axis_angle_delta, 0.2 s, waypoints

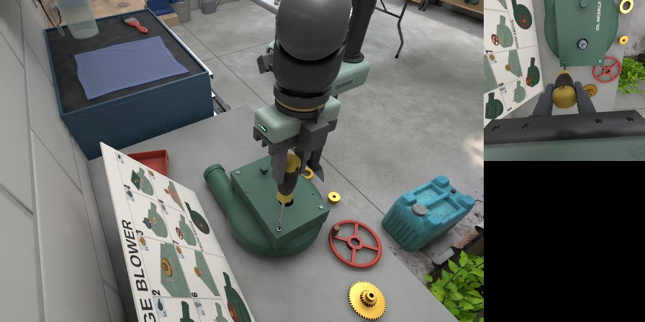R 501 542 289, 4 5 -100, -100 -1 -4, 32. Camera 704 757 629, -32 -59 -74, -87 50 -2

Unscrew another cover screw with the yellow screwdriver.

position: 0.0 0.0 -0.4; rotation: -0.04 -0.05 1.00 23.6; gripper: 2.2
